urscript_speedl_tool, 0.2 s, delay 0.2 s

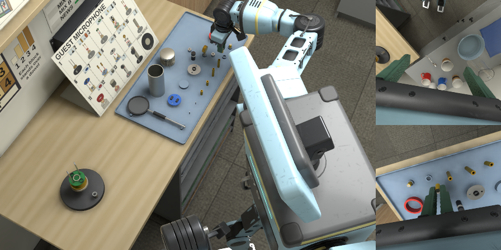R 138 1377 1128, 0 100 0, -50 0 -87, 8. L -2 1010 222, 0 100 0, 24 0 -97, 110. Base. Camera 1464, 1 87 49, 100 -1 0

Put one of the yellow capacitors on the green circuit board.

speedl(in_tool([-0.018, 0.260, -0.086, 0.00, 0.00, 0.00]), a=5) # right
rq_move(254) # right
speedl(in_tool([0.000, 0.000, 0.000, 0.00, 0.00, 0.00]), a=5) # left
rq_move(0) # left
set_base([0.000, 0.000, 0.00])
